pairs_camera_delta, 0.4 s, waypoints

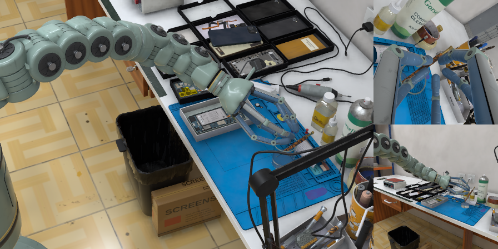R 250 22 1428, 82 58 -2, -46 63 -62, 22, tips 0 -18 191, 16 -5 191, 10 14 191, -10 14 192, -17 -5 192. Camera 1158, 3 -69 -72

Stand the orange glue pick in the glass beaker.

position x=-43 y=-39 z=-7 rotation rx=+3.8 ry=-5.5 rz=+5.8 grip=-1 thumb thumb_x=+0 thumb_y=+1 thumb_z=+0 index index_x=+0 index_y=+0 index_z=+0 middle middle_x=+0 middle_y=+0 middle_z=+0 ring ring_x=+0 ring_y=+0 ring_z=+0 little little_x=+0 little_y=+0 little_z=+0
